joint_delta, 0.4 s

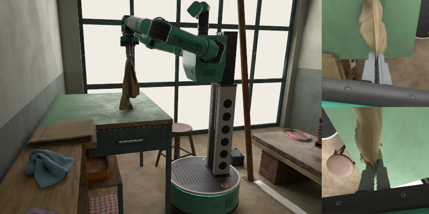R joints 104 52 -83 105 103 -106 -28, 545 -276 1155, 0 -1 -100, 99 -12 0, 6. L joints 106 26 -84 97 -74 100 -24, 551 67 1166, 0 0 -100, -99 12 0, 4. Torso joints 640. Base. Camera 642 1588 1225, -18 -95 -25, -98 18 1

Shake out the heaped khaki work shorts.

R500502496503500504501501 L498501498503499497502502 T542 B500500500
